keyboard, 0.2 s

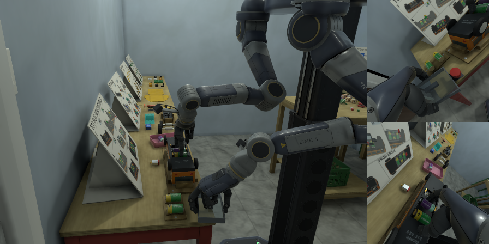R -3 430 896, 2 99 -15, -12 15 98, 70, tips 15 8 125, 23 92 125, 6 93 125, -10 40 66, -22 39 59. L 91 484 620, 0 100 0, 100 0 -4, 68, tips 16 -6 124, 23 -89 126, 7 -89 125, -10 -43 56, -22 -42 51. Base. Camera 530, 1 34 94, 100 -2 0

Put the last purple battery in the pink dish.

R> d1 s4 x13 index 0 -2 1 middle 0 -2 1 L> x15
